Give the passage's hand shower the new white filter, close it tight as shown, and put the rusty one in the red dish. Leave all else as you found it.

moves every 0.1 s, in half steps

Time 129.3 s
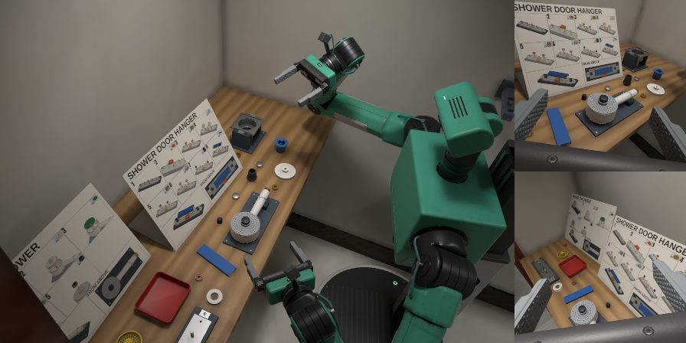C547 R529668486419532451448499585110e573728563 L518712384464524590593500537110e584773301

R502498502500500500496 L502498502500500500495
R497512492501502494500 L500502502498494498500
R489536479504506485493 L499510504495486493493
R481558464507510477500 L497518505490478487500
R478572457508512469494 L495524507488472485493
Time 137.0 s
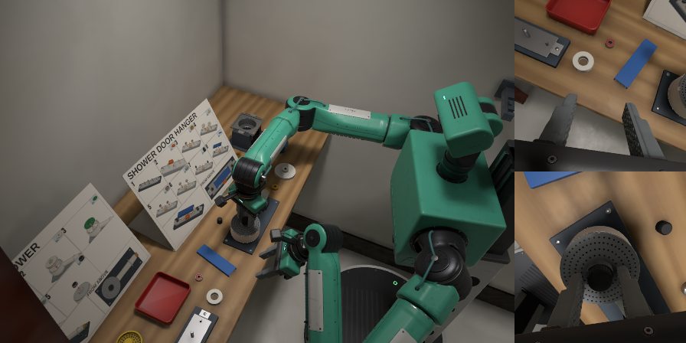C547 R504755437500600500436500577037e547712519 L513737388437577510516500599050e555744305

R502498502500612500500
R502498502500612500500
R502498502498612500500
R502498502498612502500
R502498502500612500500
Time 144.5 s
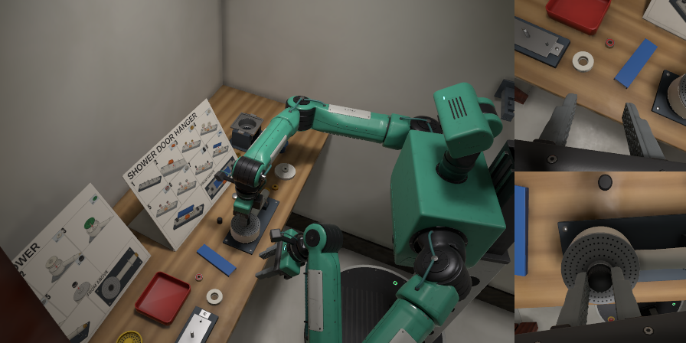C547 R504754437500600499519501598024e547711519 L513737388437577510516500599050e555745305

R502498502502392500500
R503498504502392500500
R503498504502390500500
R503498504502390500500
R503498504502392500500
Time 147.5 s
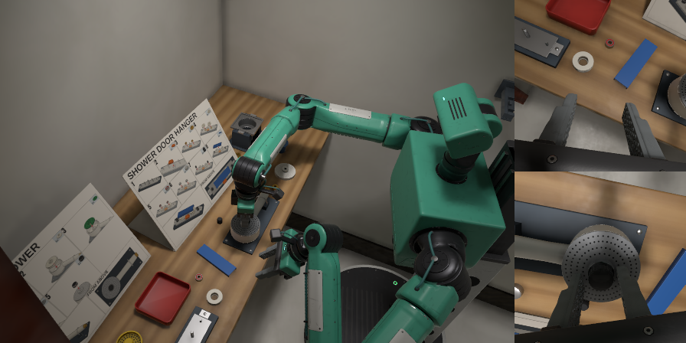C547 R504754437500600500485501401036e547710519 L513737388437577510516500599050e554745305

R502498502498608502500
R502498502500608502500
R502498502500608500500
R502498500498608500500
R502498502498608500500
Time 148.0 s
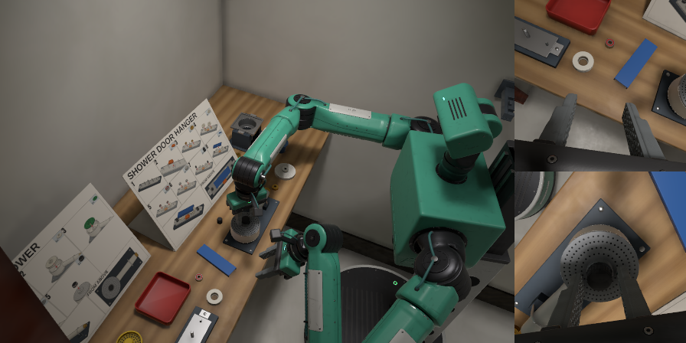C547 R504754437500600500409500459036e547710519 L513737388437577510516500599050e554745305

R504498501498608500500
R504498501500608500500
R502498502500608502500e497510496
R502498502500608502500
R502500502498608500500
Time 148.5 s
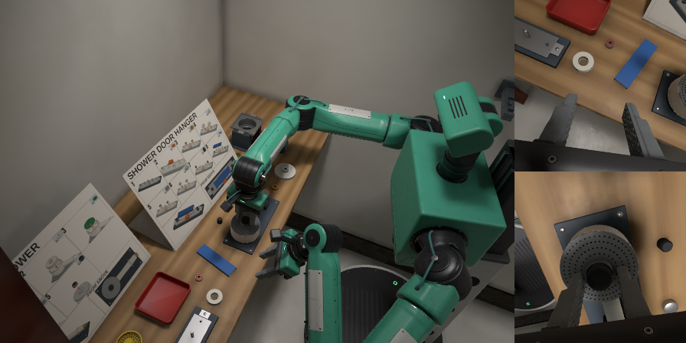C547 R504754437500600501417500555036e547711519 L513737388437577510516500599050e555744305

R502498502498610500500
R502498502498610500500
R502498500500608502500
R502498500500608502500
R502498502500608500500
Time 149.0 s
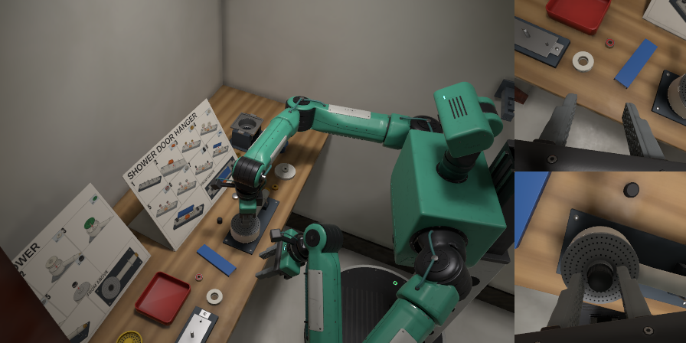C547 R504754437500600500503500600036e547711519 L513737388437577510516500599050e555744305

R502498502498608500500
R502498502498608500500
R502498502500608500500
R502498502500608500500
R502498502500608500500
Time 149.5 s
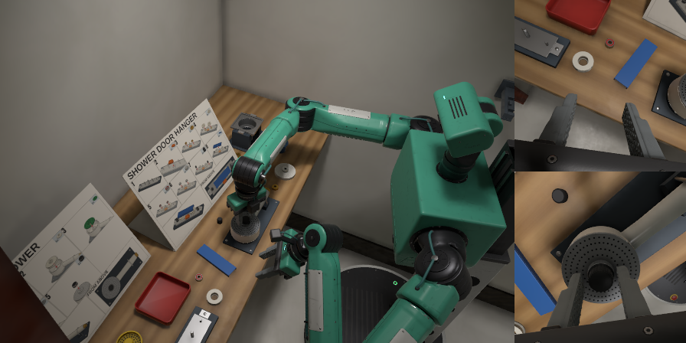C547 R504754437500600500586500551036e547712519 L513737388437577510516500599050e555744305

R502498502500608500500
R502498502500594502464
R504498501500520502500
R502498502500438500500
R502498502500398498500
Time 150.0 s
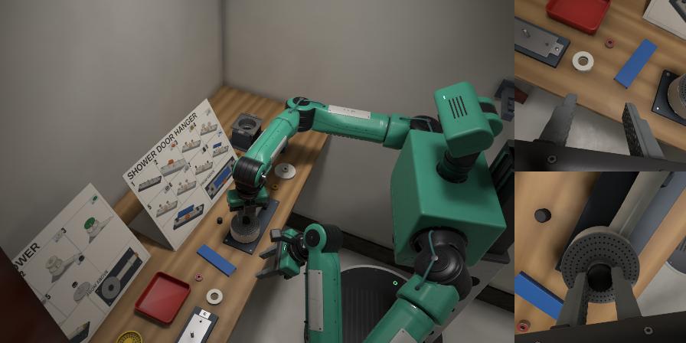C547 R504754437500600500593500536025e547712519 L513737388437577510516500599050e555744305

R502498502500392500500
R502498502500392500500
R502498502500392500500
R502498502502392500500
R502498502502392500500
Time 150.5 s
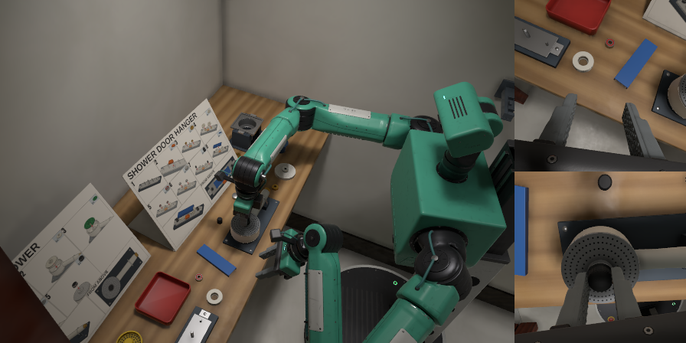C547 R504754437500600500519500598025e547711519 L513737388437577510516500599050e555744305

R502498502502390500500
R503498504502390500500
R503498504502392500500
R503498504502392500500
R503498504502392500500
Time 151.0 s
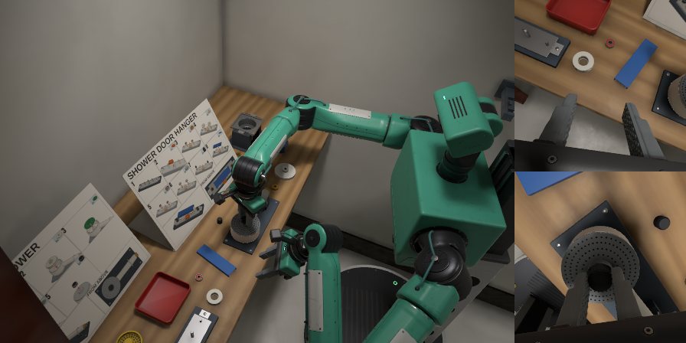C547 R504754437501600499427501568025e547710519 L513737388437577510516500599050e555744305

R503498504502392500500
R503498504502392502500
R503498504502390502500
R503498504502390502500
R503498504502392502500
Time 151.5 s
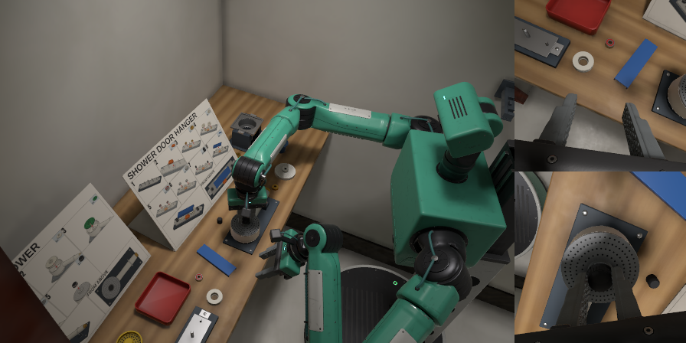C547 R504754437500600500403500475025e547710519 L513737388437577510516500599050e555744305

R501498504502392502500
R501498504502392500500
R501498504502392500500
R501498504500392502500
R501498504502392500500e500510498
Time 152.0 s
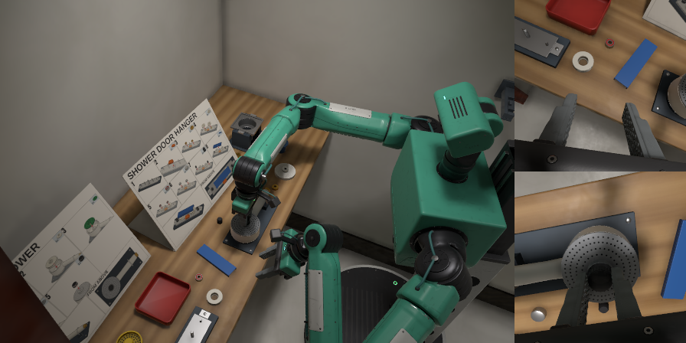C547 R504754437500600500469500405025e547709519 L513737388437577510516500599050e555744305

R501498504502390500500
R501498504502390502500
R501498504502392502500
R500498502502392500500
R500498502502400500500
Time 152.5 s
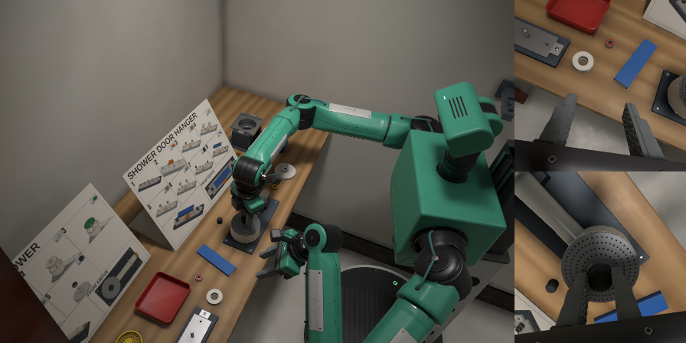C547 R504754437501600500564499423025e547710519 L513737388437577510516500599050e555744305

R500498502502436502500
R500498502500476502500
hold
hold
R500498502500546502511
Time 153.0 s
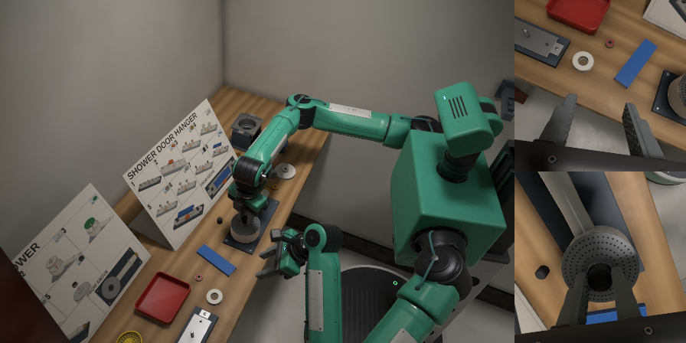C547 R504754437500600500575500434025e547710519 L513737388437577510516500599050e555744305

R500498502500590502500
R500498502500608500500
R502498502498610500500
R504498501498610500500
R504498501500608500500
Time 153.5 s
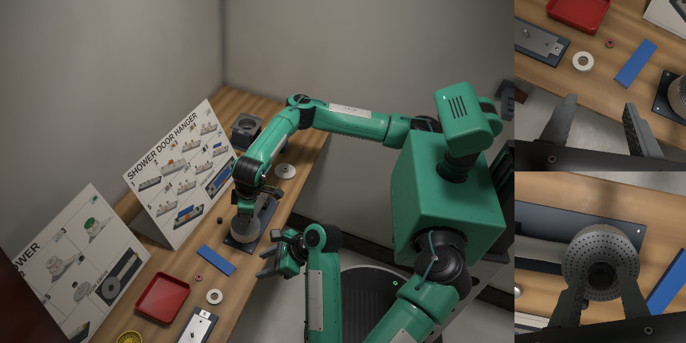C547 R504754437500600500486500401036e547710519 L513737388437577510516500599050e555744305

R502498502500608500500
R502498502498608502500
R502498502498608502500
R502498502498608500500
R502498500500610500500
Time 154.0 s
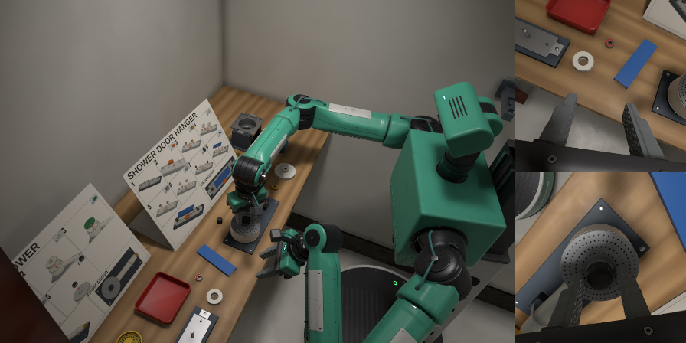C547 R504754437500600500409500459036e547710519 L513737388437577510516500599050e555744305

R502498502500610500500
R504498501498608500500
R504498501498608500500
R502498502500608502500
R502498502500608502500
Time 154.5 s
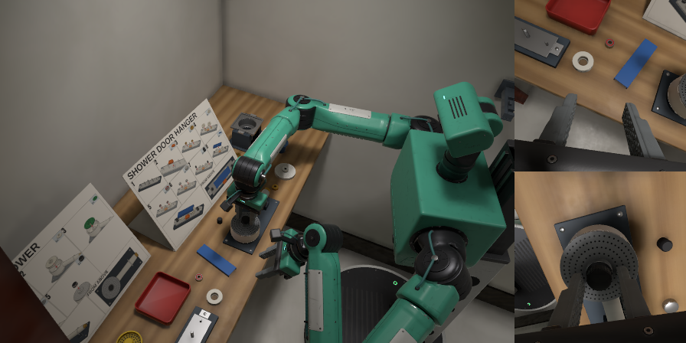C547 R504754438500600501417500555036e547710519 L513737388437577510516500599050e555744305

R502498500498608500500
R502498502498608500500
R502498502500608500500
R502498502500610500500
R502498500498608502500
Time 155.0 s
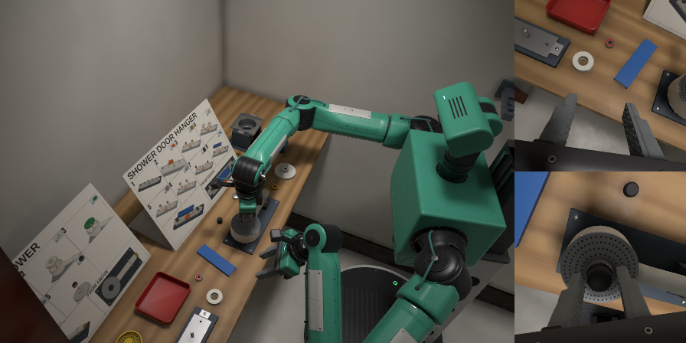C547 R504754437501600500503500600036e547711519 L513737388437577510516500599050e555744305

R502498502498608502500
R502498502500608500500
R502498502500610500500
R502498502498608500500
R502498502498608500500
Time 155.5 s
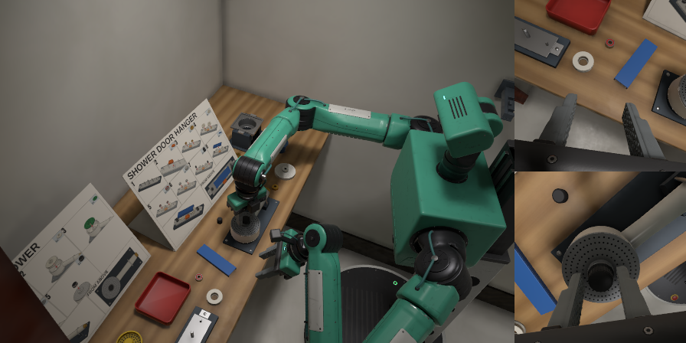C547 R504754437500600500586500552036e547711519 L513737388437577510516500599050e555744305

R502498502500608500500
R502498502500594500464
R502498502500520500500
R502498502500438500500
R502498502500398500500
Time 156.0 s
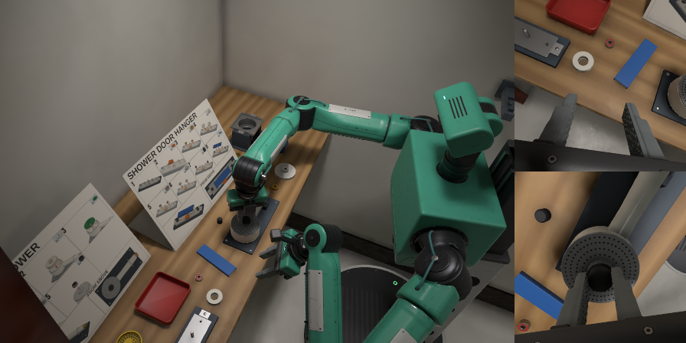C547 R504754437500600500593500536025e547711519 L513737388437577510516500599050e555744305

R502498502500392500500
R502498502500392500500
R502498502500392500500
R502498502502392500500
R502498502502390500500
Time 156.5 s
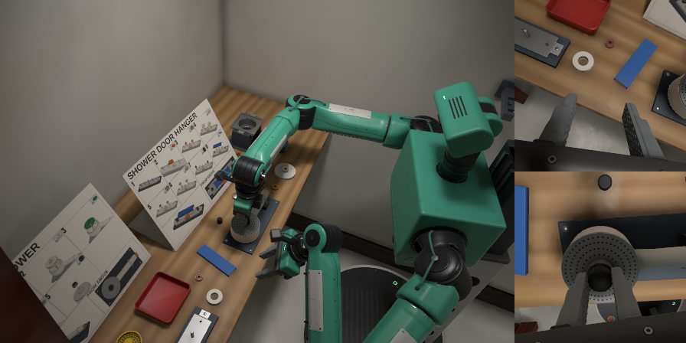C547 R504754437500600499519500598025e547710519 L513737388437577510516500599050e555744305

R502498502502390500500
R503498504502392500500e500506498
R503498504502392500500
R503498504502392502500
R503498504502392502500
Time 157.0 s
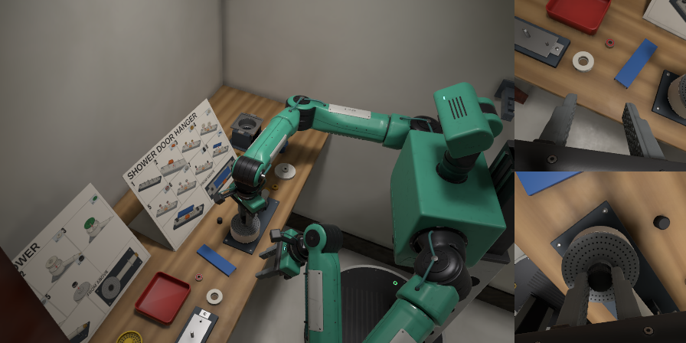C547 R504754437501600499427501569025e547711519 L513737388437577510516500599050e555745305

R503498504502392502500
R503498504502390502500
R503496504502390502500
R503496504502392502500
R501496504502392502500
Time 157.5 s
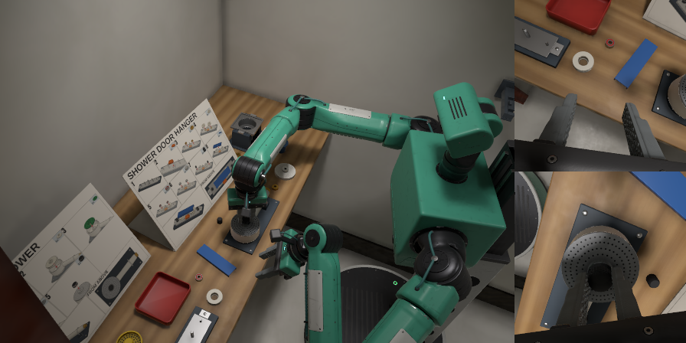C547 R504754437501600500403501475025e547710519 L513737388437577510516500599050e555745305

R501494504502392502500
R501494504502392502500
R501494504500392500500
R501492504500392500500
R501492504502392502500
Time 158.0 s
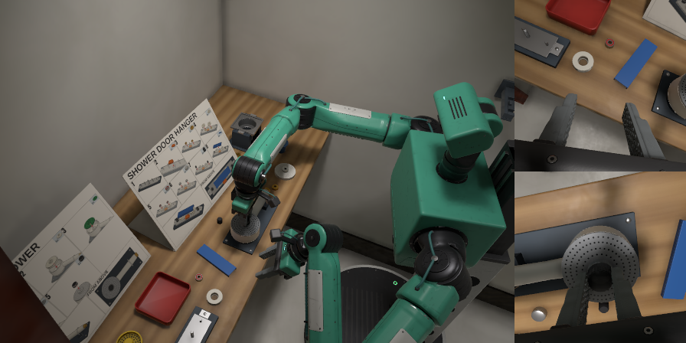C547 R504754437501600500469500405025e547709519 L513737388437577510516500599050e555745305

R501492504502390502500
R501490504500390502500
R501490504502392502500
R500490502502392502500
R500490502500400502500
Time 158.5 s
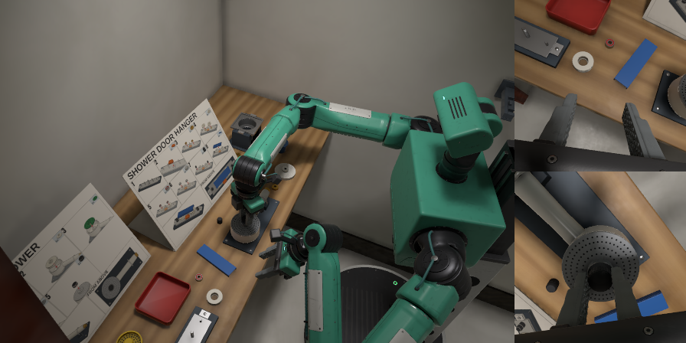C547 R504753437500600500564500423025e547709519 L513737388437577510516500599050e555745305

R500490502500436502500
R502498502502476500500
hold
hold
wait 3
R504498501
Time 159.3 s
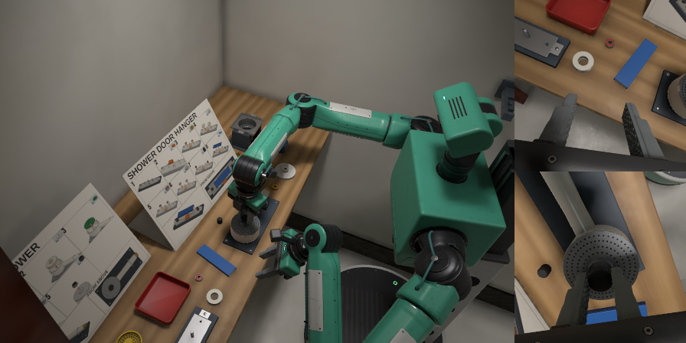C547 R504753437500600500577500437025e547708519 L513737388437577510516500599050e555745305

hold
hold
hold
R502490502
R503478504
R503456510498506500500
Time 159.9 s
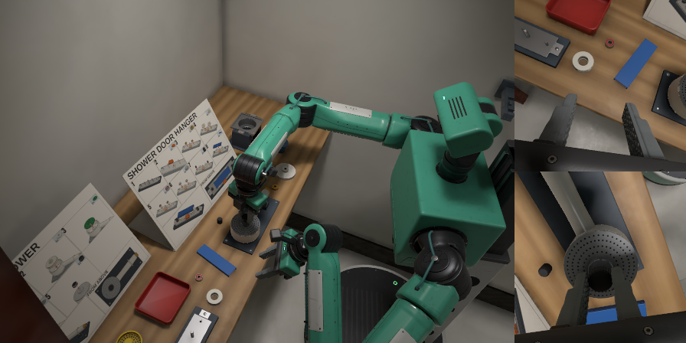C547 R504751438500600501577500437025e547707519 L513737388437577510516500599050e555745305

R505436520498512500500 L503498506
R507420535500514500500 L500502528500504500500e485484508
R509416553500516500500 L493508553500508500500e472468516
R511420567500518500500e523450547 L490512576500514500500e461466527
R512426575500518500500e532432554 L488514592500516500500e452486549
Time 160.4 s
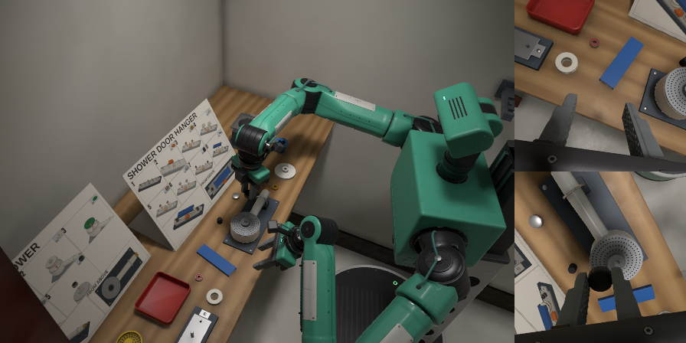C547 R506731448500600500568500427025e551697527 L512739398438577513522500598050e549740308

R512428577500516500500e533438552 L487516599500518500500e451508567
R512426575500516500500e531456548 L487518601502518500500e456518575
R512430575500516498500e537454548 L487518601502518500500
R512428575500516500500e542442545 L487520599500518500500
R514428577500516500500 L482528593500520500500
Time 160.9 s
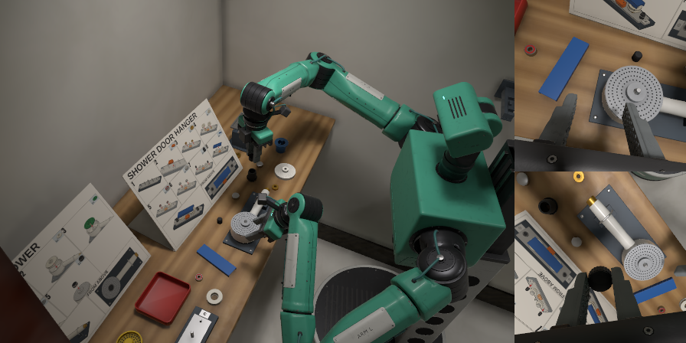C547 R508713468500600500556500417025e561681541 L508744424441578523537500593050e537742328

R514428575500516500500e539460537 L479534584500520500497
R512430573500516500500e541458533 L478538560502516500500
R512430571502516500500e546446526 L481536535502512500500
R512442559502514500500e537458519 L490522513
R510454543500510500500e524476513
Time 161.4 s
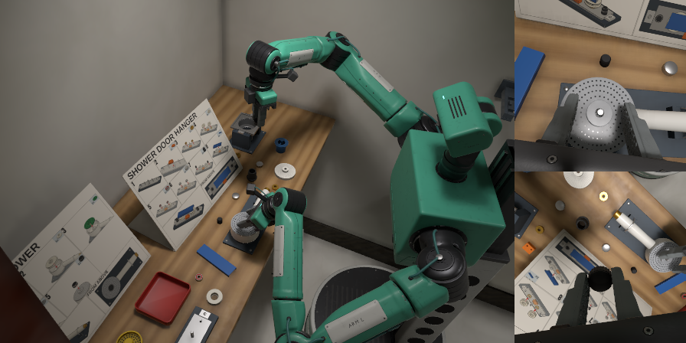C547 R511695487500600500544500410025e573669550 L503753438445578531549500587047e535747336

R505476524500506500500 L500498500
L500498500
hold
hold
hold
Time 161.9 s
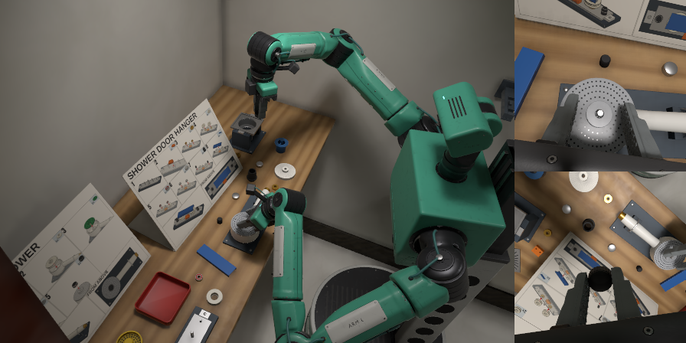C547 R512692490500600500541500409025e575668551 L502753439445578531549500587047e535747336

R502498500
hold
L502498498
hold
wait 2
L502508502500502500495
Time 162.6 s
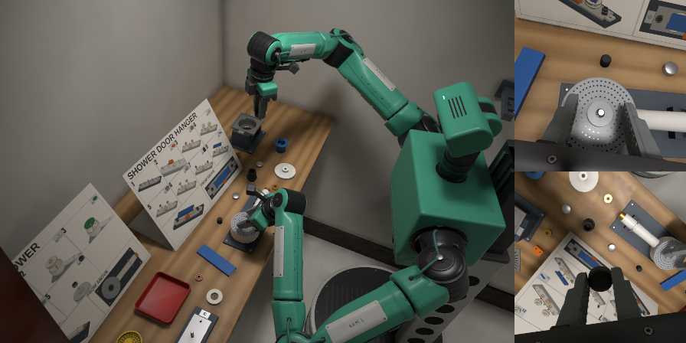C547 R512692490500600500541500409025e575668551 L502753438445578531549500587047e535747336

L501518504
L501514504
hold
hold
L502498498500500502460
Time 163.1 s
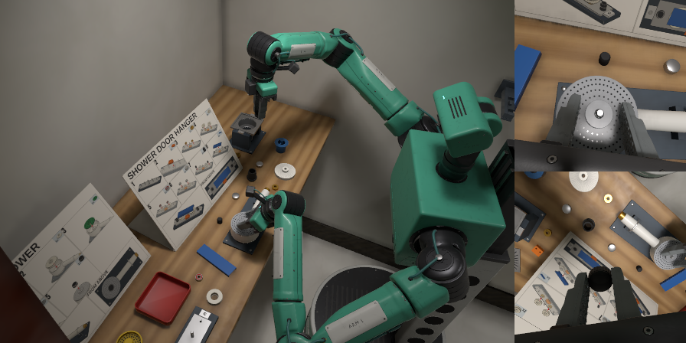C547 R511692490500600500541500409025e575668551 L502756439446578531549500587042e536749336

L502498498500500502460
L502498500498500500490
L502498500498500500490
L502498500500500500490
hold
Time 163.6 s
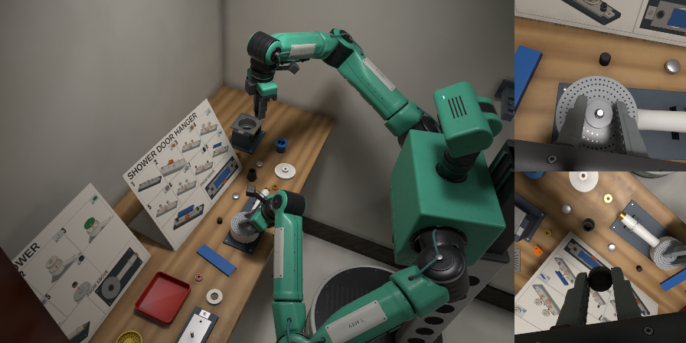C547 R511692490500600500541500409025e575668551 L502755439445578531549500587029e536748336

hold
hold
hold
L502472500
L495448497
L467446476500496500500
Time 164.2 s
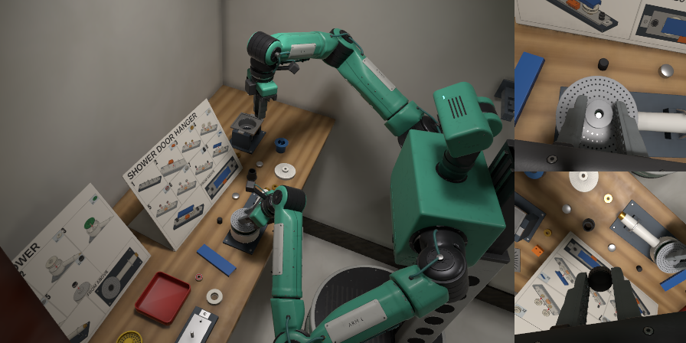C547 R512692490500600500541500409025e575668551 L501749438445578531549500587029e535746337

L433460453500488500500
L415478441500488500500
L409490438500488502500
L407498438500488502500
L409502440500488502500
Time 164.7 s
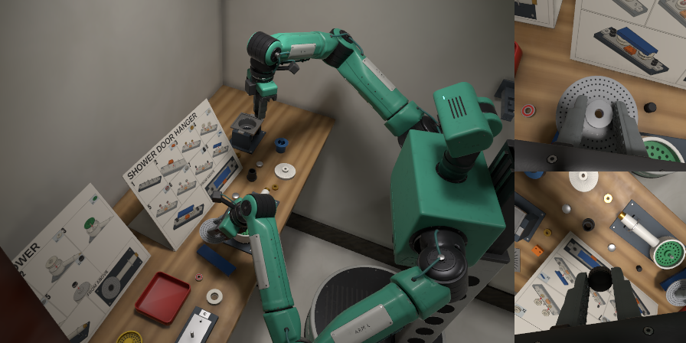C547 R511692490500600500541500409025e575668551 L477746423442578524539500592029e536741329

L411512439500486500500
L415530441500484500500
L427554449500484502500
L442574459500484502500
L462582473500486502500
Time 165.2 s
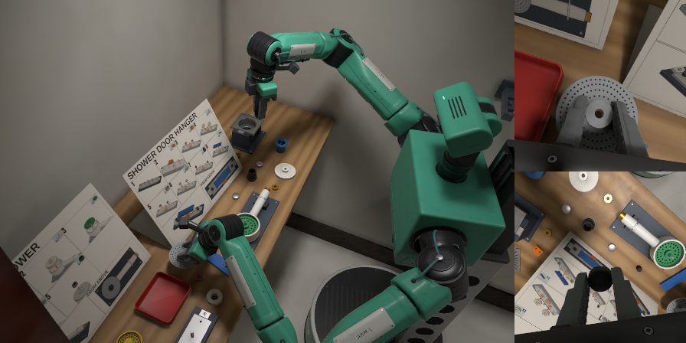C547 R511692490500600500541500409025e575668551 L457759410440578516526500597029e539744326

L482580484500490502500
L495558495500494500500
L500534498
L502514502
hold
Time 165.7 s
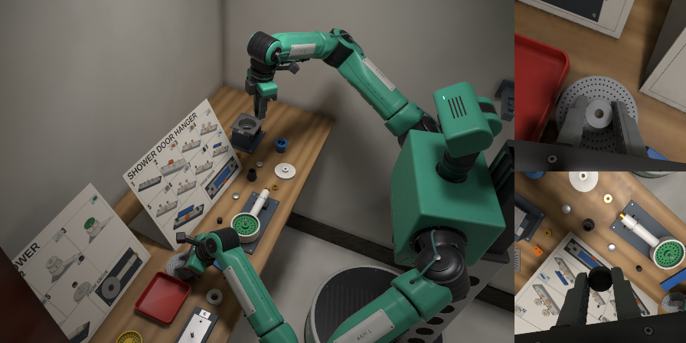C547 R512692490500600500541500409025e575668551 L455770408439578514522500597029e541749326

hold
L502500502500500500516
L502498502
L502496502
L504488501
L506464503498502500500
